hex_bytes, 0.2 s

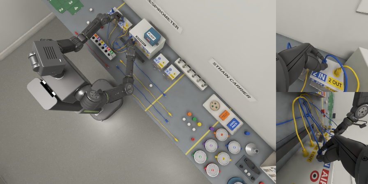R -44 1314 620, 51 68 52, -70 -2 71, 3, tips 13 29 105, 14 50 106, 6 38 53, -8 37 47, -18 35 43. L -138 1286 823, 73 66 -14, -14 -6 -99, 4, tips 13 -27 105, 13 -50 105, 5 -37 55, -8 -35 49, -18 -34 45. Base. Camera 1428, 0 99 14, 100 0 0

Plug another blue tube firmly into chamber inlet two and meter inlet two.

7FB802809800800800FFF8008008008008008008008008008008008008008008007EE7FF803800800800FFF800800800800800800800800800800800800800800800800800800
